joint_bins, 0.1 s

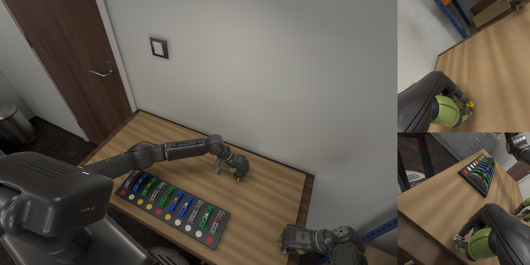R joints 88 67 -109 72 135 -81 -111, 417 -400 39, -1 5 -100, -26 96 5, 0, tips 15 36 125, 16 56 126, 6 43 70, -9 41 62, -21 39 56. L joints 63 -1 -62 57 63 -58 -17, 572 -124 39, 2 -5 -100, -45 89 -5, 0, tips 15 -37 125, 17 -56 126, 7 -43 71, -9 -40 62, -21 -39 57. Torso joints 383. Base. Camera 78 -280 883, 53 40 -74, 59 -80 -1

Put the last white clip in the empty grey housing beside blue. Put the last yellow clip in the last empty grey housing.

133 132 131 138 128 127 138 0 128 128 128 128 128 128 128 128 127 128 128 128 128 128 128 129 135 131 143 130 121 133 0 128 128 128 128 128 128 128 128 127 128 128 128 128 128 127 128 128 128 128
